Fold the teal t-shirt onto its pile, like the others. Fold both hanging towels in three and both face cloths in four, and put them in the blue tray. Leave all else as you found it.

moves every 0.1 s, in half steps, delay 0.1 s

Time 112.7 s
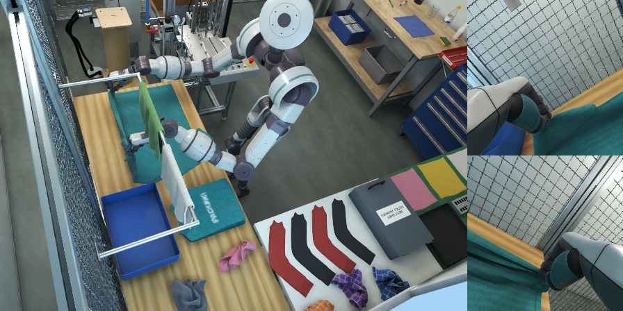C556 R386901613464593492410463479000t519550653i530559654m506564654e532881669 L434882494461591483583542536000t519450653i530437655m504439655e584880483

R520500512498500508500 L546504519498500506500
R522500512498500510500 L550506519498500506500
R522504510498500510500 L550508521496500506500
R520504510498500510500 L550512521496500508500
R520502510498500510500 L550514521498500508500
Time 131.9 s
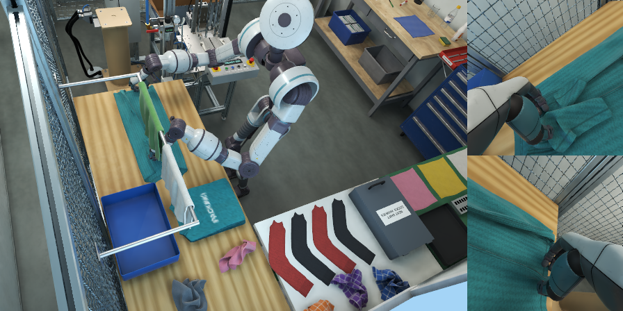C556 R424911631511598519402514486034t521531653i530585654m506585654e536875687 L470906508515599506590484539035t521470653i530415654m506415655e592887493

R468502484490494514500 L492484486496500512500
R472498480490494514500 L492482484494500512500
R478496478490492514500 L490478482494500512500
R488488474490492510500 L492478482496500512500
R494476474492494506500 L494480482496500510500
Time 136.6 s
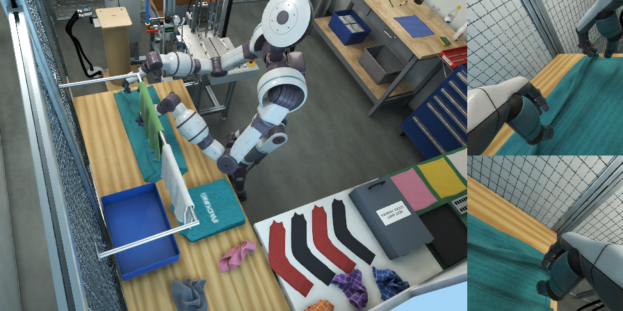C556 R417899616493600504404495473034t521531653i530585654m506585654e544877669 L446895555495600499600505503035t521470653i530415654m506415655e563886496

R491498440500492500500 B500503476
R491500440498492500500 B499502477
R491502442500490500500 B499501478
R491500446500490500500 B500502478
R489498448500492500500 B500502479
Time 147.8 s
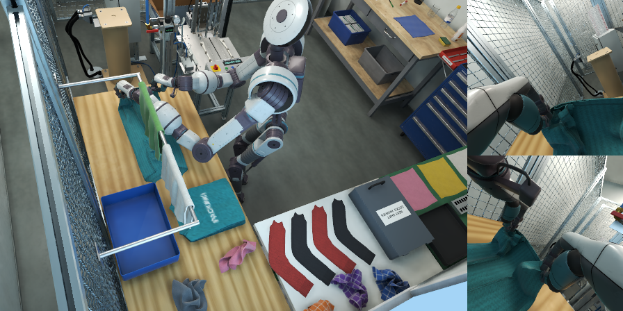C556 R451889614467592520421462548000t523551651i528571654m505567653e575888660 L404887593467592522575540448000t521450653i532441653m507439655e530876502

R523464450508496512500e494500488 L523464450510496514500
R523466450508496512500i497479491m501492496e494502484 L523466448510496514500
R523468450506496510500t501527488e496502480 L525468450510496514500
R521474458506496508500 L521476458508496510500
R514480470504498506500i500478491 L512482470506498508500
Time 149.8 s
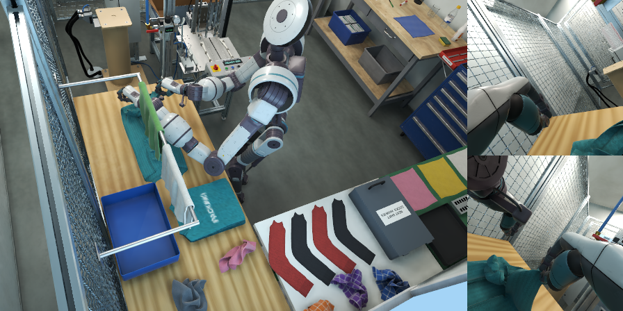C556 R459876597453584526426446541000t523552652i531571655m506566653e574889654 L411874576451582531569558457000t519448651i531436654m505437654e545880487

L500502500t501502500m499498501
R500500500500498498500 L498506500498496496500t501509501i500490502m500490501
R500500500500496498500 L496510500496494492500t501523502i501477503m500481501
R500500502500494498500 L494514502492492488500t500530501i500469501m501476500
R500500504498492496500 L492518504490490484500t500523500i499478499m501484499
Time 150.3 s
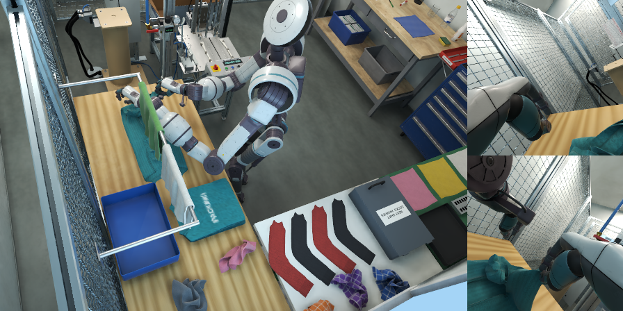C556 R459876597453585525425447539000t523552652i531571655m506566653e574889654 L411876575453584528573554458022t520464653i532420657m505422655e545881488

R500500504498492496500 L492522504490490482500i499488498m501485499
R500500502498492496500 L492522502490490482500t501504500i499497499m500492500
R498502500498492496500 L494522504490490484500t501501500
R498500502498492498500 L496522504490488484500
R500500504498490496500 L496522502490488482500t501499500
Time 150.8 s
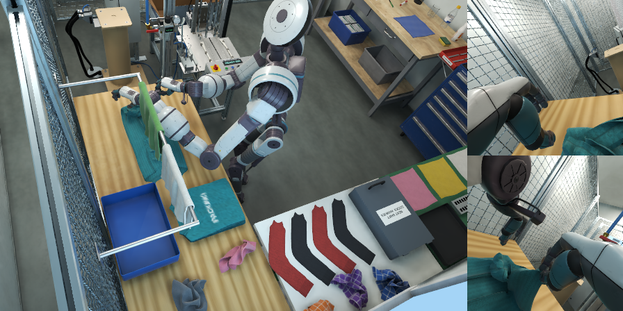C556 R458877597455587520420450534000t523552652i531571655m506566653e574888658 L409882576465592517584538461057t521481653i530403655m505404655e540881496

R500500504498490496500 L496520504492490482500i500501500
R500500502498492496500 L496524504492488482500
R500502500498492496500 L498528504492488482500
R500500502498492496500e496494520 L498526504494488484500
R498500504498492496500 L498526504494488484500
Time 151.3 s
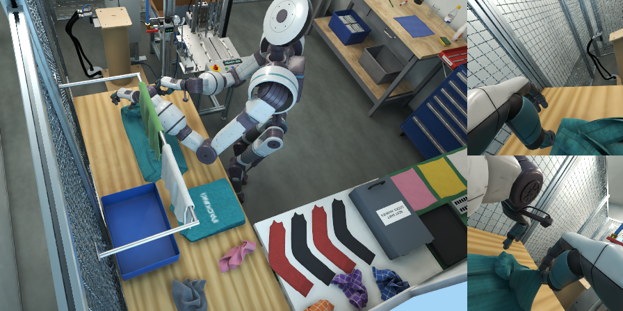C556 R458877598456589516416454529000t523552652i531571655m506566653e574888661 L409889576480598508592521468056t521480653i530404655m505404655e535880504

R498502504498490494500 L500526506492488482500
R498500502498490494500 L500524504492488484500
R500500502498494496500 L500520502494490488500
R500500500498496498500 L502514502496494490500
L502506502498496494500
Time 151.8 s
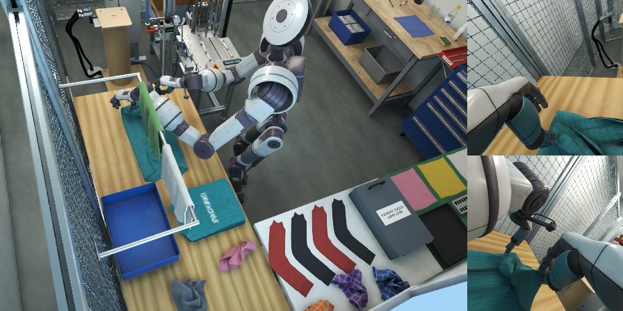C556 R458877598459591511412458523000t523552652i531571655m506566653e574886666 L410895577493600501597507478056t521480653i530404655m505404655e531879511

hold
L500502500500500500500
hold
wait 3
L500506498
L502512498
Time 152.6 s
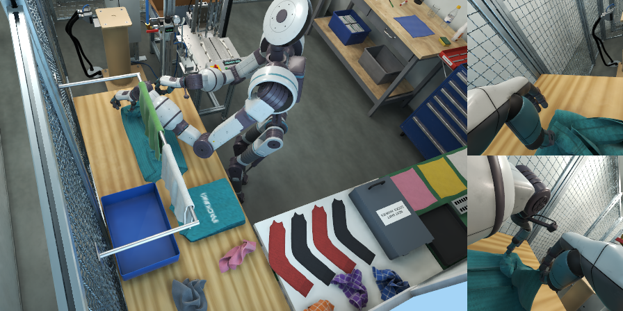C556 R458877598459591511412458523000t523552652i531571655m506566653e574886666 L410896577495600501597505478056t521480653i530404655m505404655e530879512

L504520498
L504522500
L502526500500500498500
L502524500
L504526500
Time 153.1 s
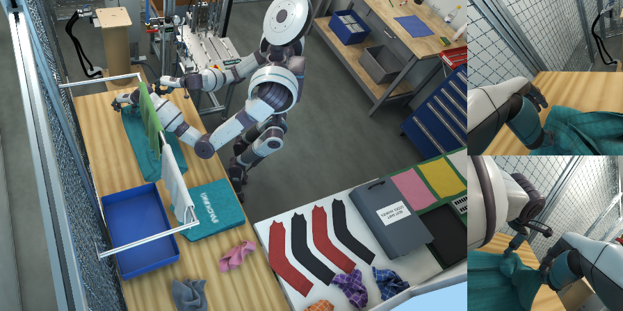C556 R458877598459591511412458523000t523552652i531571655m506566653e574886666 L410902577496600501598504478056t521480653i530404655m505404655e532880512

L504526498
L502522498
L502514500500500498500
L502508500
hold
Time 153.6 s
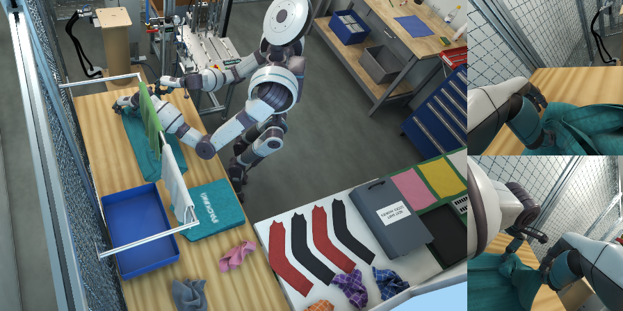C556 R458877598459591511412458523000t523552652i531571655m506566653e574886666 L411907577497600501598503478056t521480653i530404655m505404655e534881512

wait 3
Lt500497501i500504500m501504500
Lt500495501i500506500m501505500
Li500506500m500505500
Lt500495500i500506500m500505500
Lt500495500i500506500m500505500
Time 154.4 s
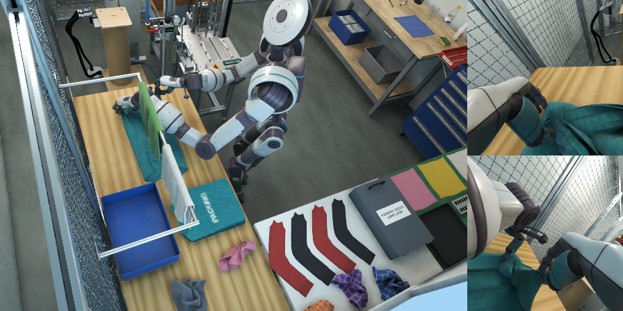C556 R458877598459591511412458523000t523552652i531571655m506566653e574886666 L411907577497600501598503478047t521476654i530410655m506409655e534881512

Lt500495500i500506500m500505500
Lt500495500i500506500m500505500
Lt500494500i500507500m500505500
Lt500494500i500507500m500505500
Lt500494500i500507500m500505500
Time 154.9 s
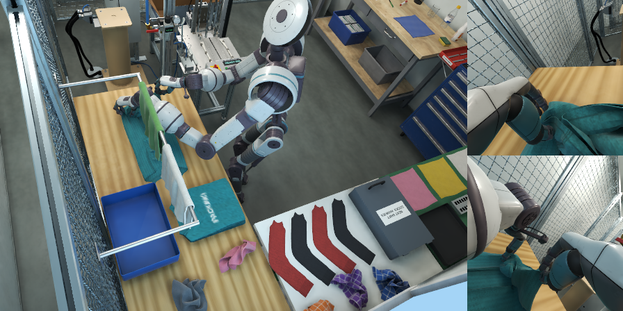C556 R458877598459591511412458523000t523552652i531571655m506566653e574886666 L411907577497600501598503478032t522470654i530419655m506417655e534881512

Lt500494500i500507500m500505500
Lt500494500i500507500m500505500
Lt500494500i500507500m500505500
Lt500493499i500507499m500505500
Lt500493499i500508499m500505500
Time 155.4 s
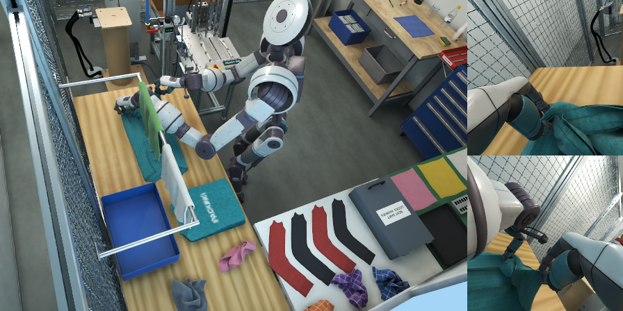C556 R458877598459591511412458523000t523552652i531571655m506566653e574886666 L411907577497600501598503478015t522462654i530429655m506424655e534881512

Lt500493499i500507499m500505500
Li499507499m500505500
Lt500496500m500506500
Lt500499500i499503499m500506500
Lm500506499
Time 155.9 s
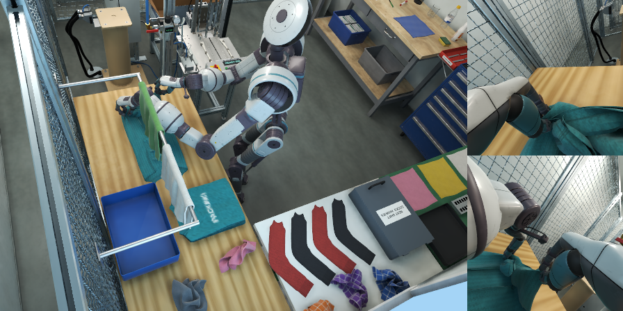C556 R458877598459591511412458523000t523552652i531571655m506566653e574886666 L411907577497600501598503478005t521458654i530435656m506432655e534881512

Lt501495499i500503499m500503499
Lt502483495i500512496m500503498
Lt503471490i499520492m501507496
Lt505463484i498526488m501510494
hold
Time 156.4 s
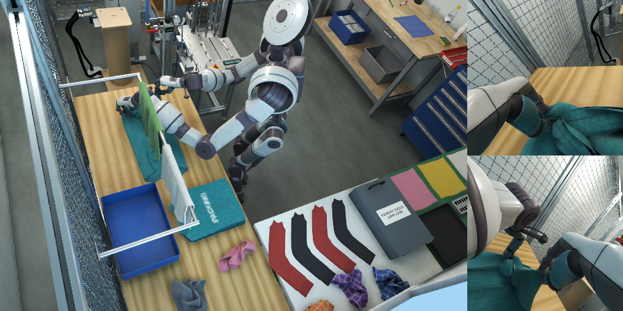C556 R458877598459591511412458523000t523552652i531571655m506566653e574886666 L411907577497600501598503478001t521457654i530436655m506436654e534881512

hold
Lt504464485
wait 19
L500490500500502504500
L500480502502504510500
R502500500500502502500 L500468502504506514500
R504500498502504504500 L500460500504506516500
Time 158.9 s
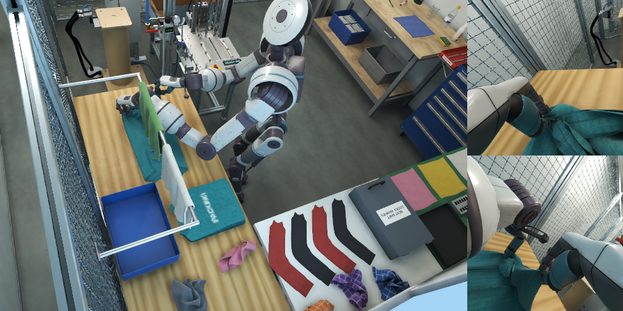C556 R458877598459591511412458523000t523552652i531571655m506566653e574886666 L411904577492600502597508477000t521456654i531436655m506438653e534881511

R502500498502504504500 L500452500506506518500
R502500498500504504500 L500454500506506518500
R502500500500504504500 L500458498506508518500
L500460498506508520500
R500498498502504502500 L500462498508508520500
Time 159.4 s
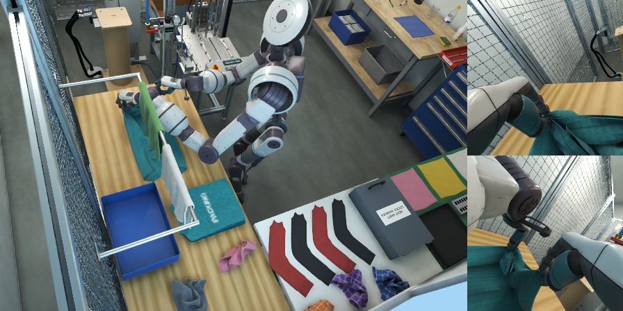C556 R459877598456589513415454526000t523552652i531571655m506566653e575887665 L410892577476597507593525472000t521456654i531436655m506438653e538882506

R500498498502506504500 L502464498508510520500
R500500496502506504500 L502464496508510520500
R502500498502506504500 L502464496508510520500
R502500498502506504500 L502464496510510520500
R500500500502506502500 L500464496510510520500
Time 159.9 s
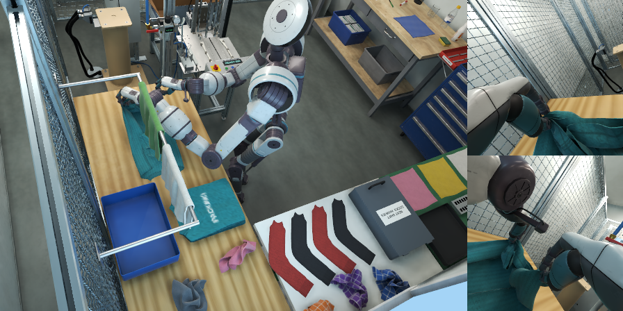C556 R459877598454587516418451529000t523552652i531571655m506566653e575888662 L410882577460590516584543466000t521456654i531436656m506438653e543883499

R500500498502506502500 L500470494508508516500
R500498498500504502500 L500480496504506510500
L500492498502502506500
hold
hold
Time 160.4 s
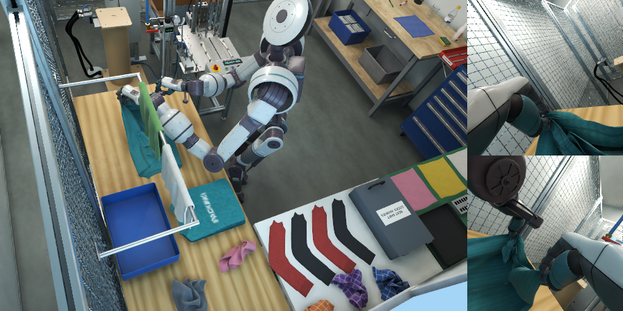C556 R459876598454587518419450532000t523552652i531571655m506566653e575888660 L410876576451585522577553465000t521455654i531435656m506438653e545883494

R500500500
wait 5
L500508500498498496500
R498500500500498498500 L500518500496496490500
R498502502498494498500 L500532498494494482500
R498502504498492496500 L498540498492490478500
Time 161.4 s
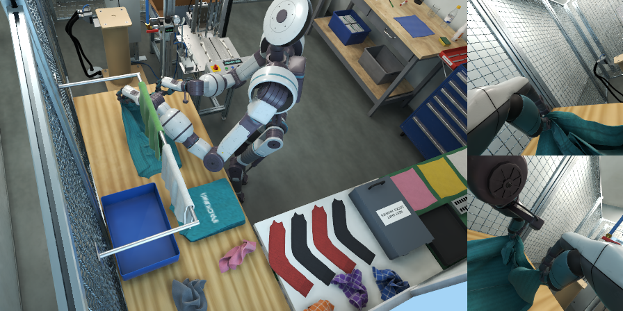C556 R459877598454587518419450531000t523552652i531571655m506566653e575888660 L410878576454586520579550465000t521455654i531435656m506438653e545883495

R500502502498492496500 L498542500490488476500
R498500502498494496500 L498542500490490476500
R498500502498494496500 L498540498490490476500
R498500502498494496500 L498544498492490476500
R500500502498494496500 L498544500492490478500
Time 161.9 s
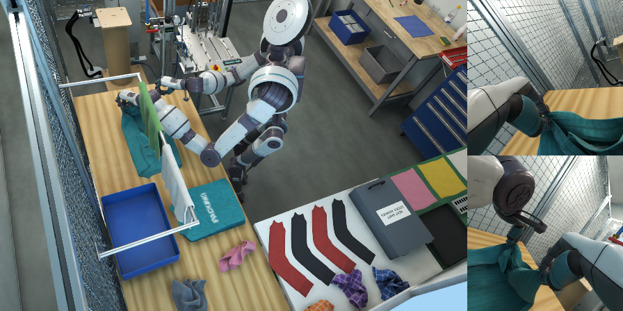C556 R458877598456589514415454527000t523552652i531571655m506566653e575887663 L410890575472596510591530470000t521455654i531436655m506438653e540883502

R500502502 L498548500492492480500
R500502502500496498500e496494512 L500550502494492480500
R500500500500496496500 L500546500494492480500
R498498500498496496500 L500538500494494482500
L500528500496496488500
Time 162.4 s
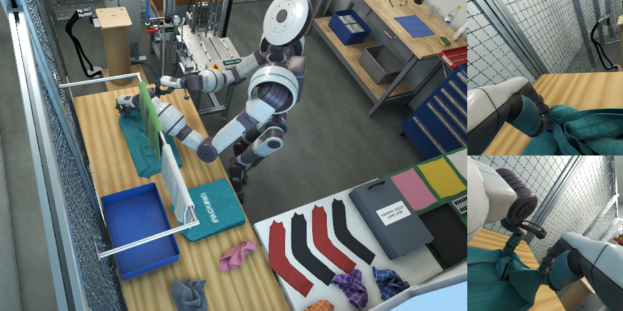C556 R458877598458590512413456523000t523552652i531571655m506566653e574886666 L411902575491600503597510476000t521455653i531436655m506438653e536881509

R500500500 L500514500498498494500
L500504500
hold
hold
hold
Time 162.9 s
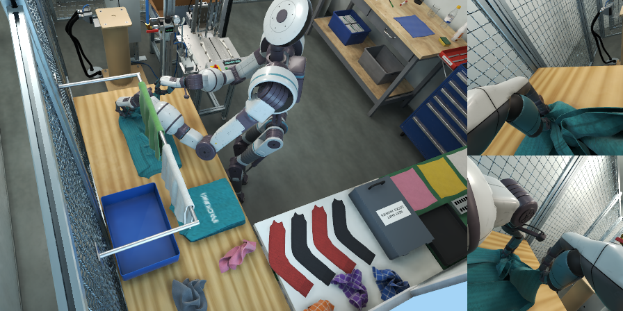C556 R458877598459591510412458523000t523552652i531571655m506566653e574886666 L411906575497600501597504478000t520455653i531436655m506438653e534881511

Lt505466486i497524489m500507496
Lt503480492i498510495m500497499
Lt501505498i499487500m500486500
Lt501521500i499473499m500471502
Lt501526501i499473499m500474502
Lt501520501i500480499m500482501
Lt500507500i500493500
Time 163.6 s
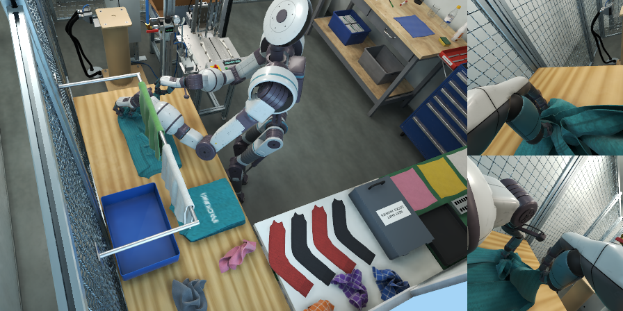C556 R458877598459591510412458523000t523552652i531571655m506566653e574886666 L411906575497600501597504478037t521471653i530413655m506413654e534881511

Lm500498500
Lt500499500i500501500
Li500501500
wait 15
L498492502
L498484502
L496474506498502502500
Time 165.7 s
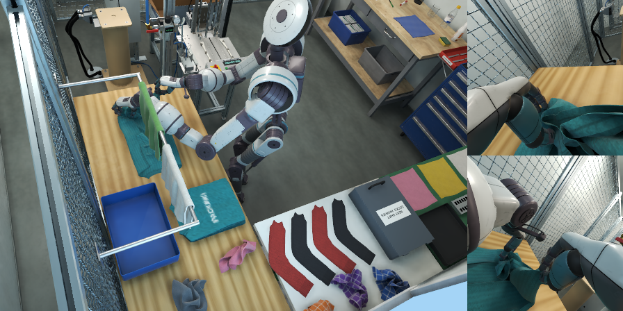C556 R458877598459591510412458523000t523552652i531571655m506566653e574886666 L411906575497600501597504478051t521477653i530407655m506406654e534881511

L496470508498506502500
L496468510500508504500
L496468510502508506500
L496468512504510506500
L496468512502508506500
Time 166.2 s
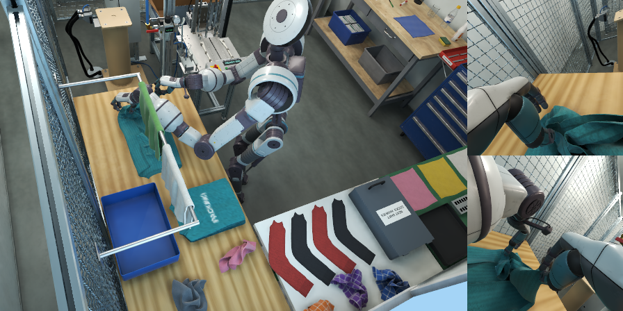C556 R458877598459591510412458523000t523552652i531571655m506566653e574886666 L410898577493600501596507473051t521477653i530407655m506406654e531879510

L496474510502506504500
L498484508502504502500
hold
L500498500
hold
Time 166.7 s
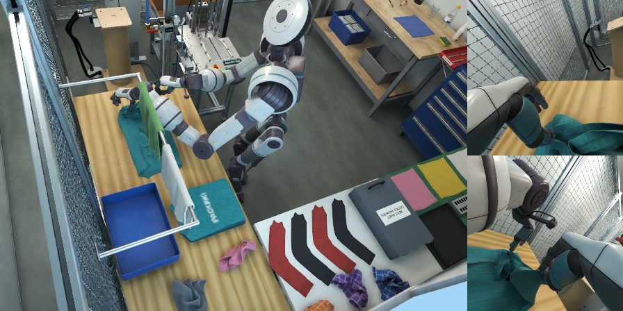C556 R458877598459591510412458523000t523552652i531571655m506566653e574886666 L409892579490599503594510469051t521477653i530407655m506406654e530878510

hold
L506500500500502500500t500498500i500502500m500502500
L512500498t500495500i500505500m500505500
L518502498498504498500
L524502498498504496500t500496500i500504500m500504500e504500484
L526504498498504494500m500501500
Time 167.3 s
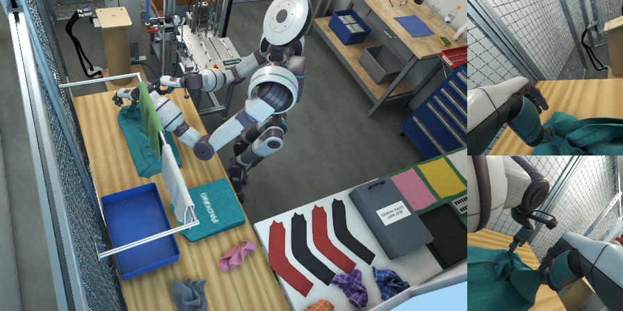C556 R458877598459591510412458523000t523552652i531571655m506566653e574886666 L412892579491600503594509466042t522473653i530411655m506411654e531878509

L524508496498504494500t500491498i500506499m500503499
L518514498498506496500t500499500i500501500m500501500
L512520498498504496500t500496500i500503500m500502500
L508524500500502496500t500504501i500497501m500500501
L504526500i500498500
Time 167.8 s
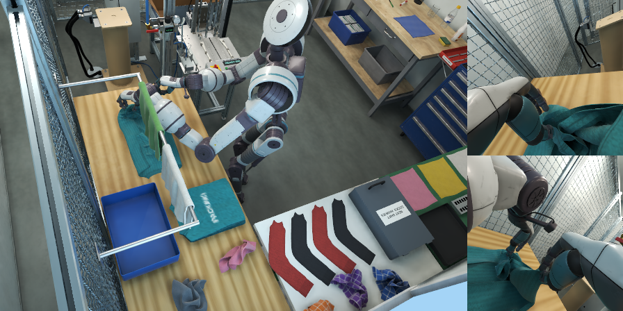C556 R458877598459591510412458523000t523552652i531571655m506566653e574886666 L417896578495600501593505463034t522468653i530415654m506413654e533879505

L502528498500500498500
L502526498t500501500
L500520500
L500514502
L500508500
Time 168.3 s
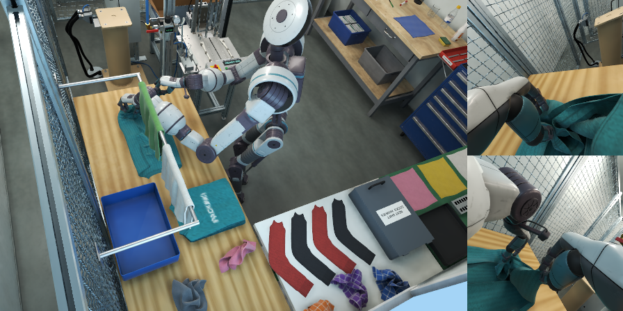C556 R458877598459591510412458523000t523552652i531571655m506566653e574886666 L417902578496600501593504463038t522471653i530413654m506413655e535880506

hold
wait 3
Lt500497500i500503500m500504499
Lt500495500i500504500m500506499
Li500504500
Lt500496500i500504500m500504500
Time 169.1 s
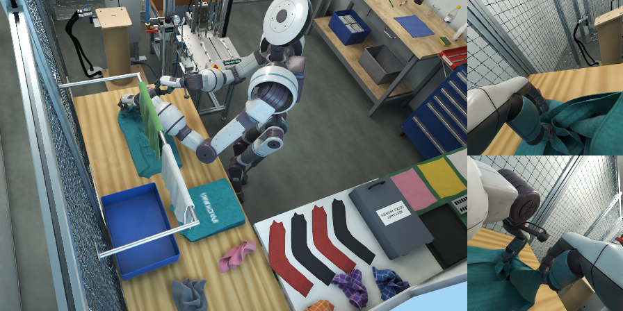C556 R458877598459591510412458523000t523552652i531571655m506566653e574886666 L418903578496600501593504463033t522469653i530415654m506416654e535880506

Lt500496500i500504500m500504500
Li500504500
Lt500496500i500504500m500504500
Lt499496500i500505500m500504500
Lt499496500i500505500m500504500
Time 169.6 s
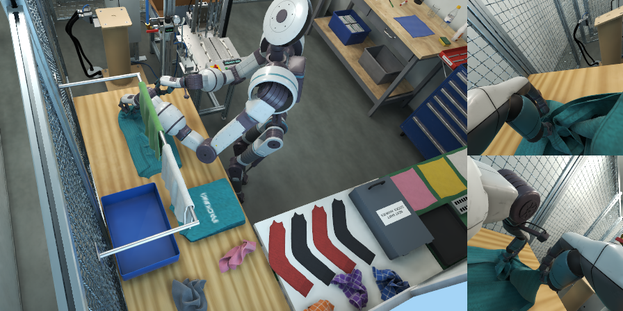C556 R458877598459591510412458523000t523552652i531571655m506566653e574886666 L417903578496600501593504463021t522463653i530421654m506422654e535880506

Lt500496500i500505500m500504500
Lt500496500i500505500m500504500
Lt500496500i500505500m500504500
Lt500496500i500505500m500504500
Lt500496500i500506500m500504500
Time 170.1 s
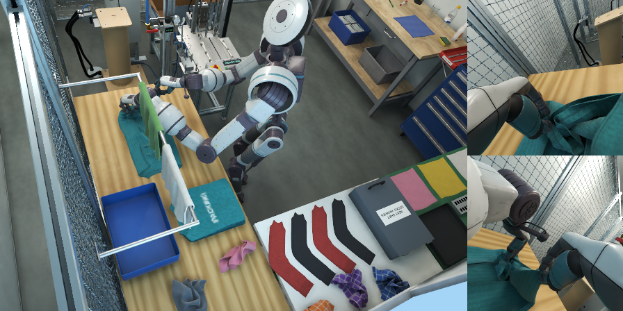C556 R458877598459591510412458523000t523552652i531571655m506566653e574886666 L417903578496600501593504463008t521457653i530428655m506429654e535880506

Lt500495500i500506500m500504500
Lt500495500i500507500m500505500
Lt500494500i500507499m500505500
Lt500493499m500505500
Lt500495499m500503500
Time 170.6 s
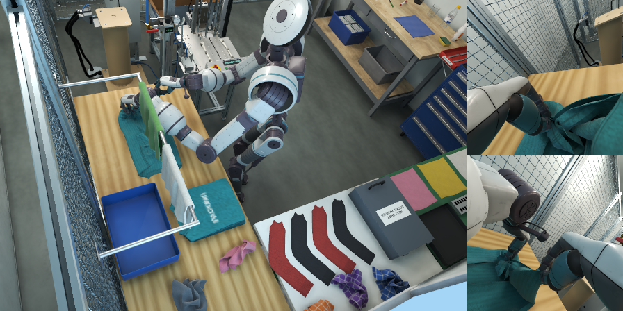C556 R458877598459591510412458523000t523552652i531571655m506566653e574886666 L417903578496600501593504463001t521455654i530434656m506434655e535880506

Lt501482494i499513495m500505497
Lt503470489i499521492m501509495
Lt504461483i498527488m501512493
Li495526488
Li492520490
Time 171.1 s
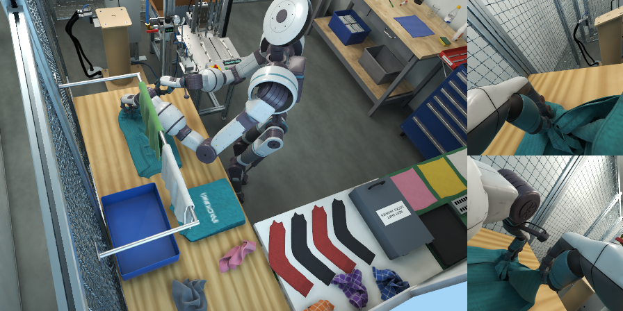C556 R458877598459591510412458523000t523552652i531571655m506566653e574886666 L418903578496600501593504463000t520453654i534439655m505436654e535880506

Li496522489
Li496523489
Li497524489
hold
hold
hold
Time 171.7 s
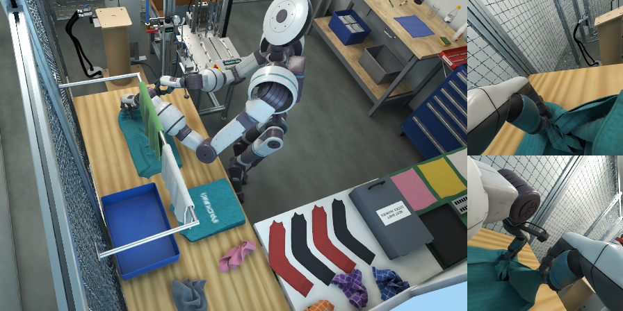C556 R458877598459591510412458523000t523552652i531571655m506566653e574886666 L418903578496600501593504463000t518452654i530437655m505436654e535880506

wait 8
L498494500500500502500
L498486500502500506500
L496476498504502510500
L496470498506502512500
L494466498506500514500
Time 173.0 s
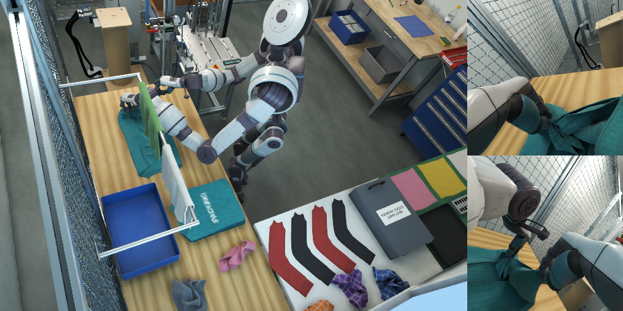C556 R458877598459591510412458523000t523552652i531571655m506566653e574886666 L417899578491600503592509462000t518452654i530437655m505436654e536881505

L494468498506500514500
L494474498504502512500
L496482498504502508500
L498490498
hold
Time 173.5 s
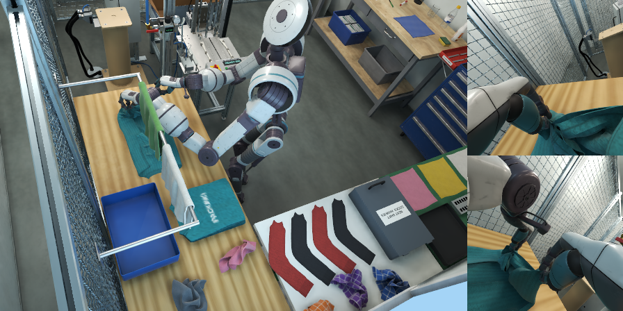C556 R458877598459591510412458523000t523552652i531571655m506566653e574886666 L415892578481598508590520462000t518452654i530437655m505436654e538881502

hold
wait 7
L498490500502500504500
R502500500502502502500 L496480498504500508500
R504498498502506504500 L496468496506502514500
R504496494502508506500 L496460494508502518500
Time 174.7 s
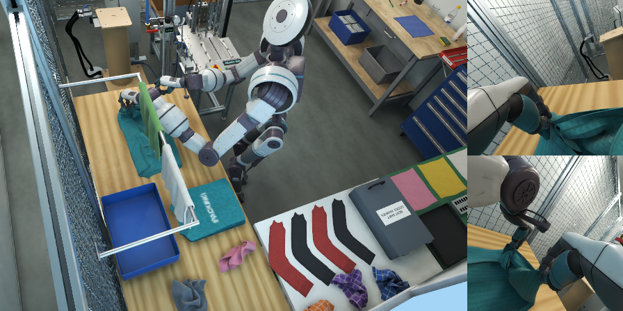C556 R458877598458590511413457523000t523552652i531571655m506566653e574886666 L414890577479597509590523462000t518452654i530437655m505436654e538882501

R504494492502508506500 L498456490510502522500
R504494492502508506500 L498458488510504522500
R506492490504508506500 L500460486510504522500
R506490488504508508500 L502460486510504520500
R508486482504508508500 L504462482510504520500
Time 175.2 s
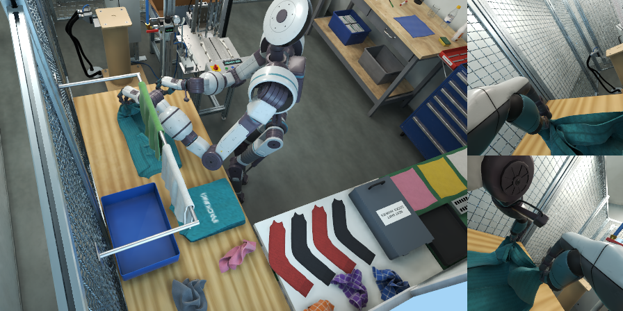C556 R459875597455588516417452529000t523552652i531571655m506566653e574888661 L413879575461591517583542462000t518452654i530437655m505436654e544883496

R510484478504508508500 L504464478510504518500
R508482478504506506500 L504472476508504514500
R506486482502504504500 L506480482506504512500
L502492490
L500498498502500502500
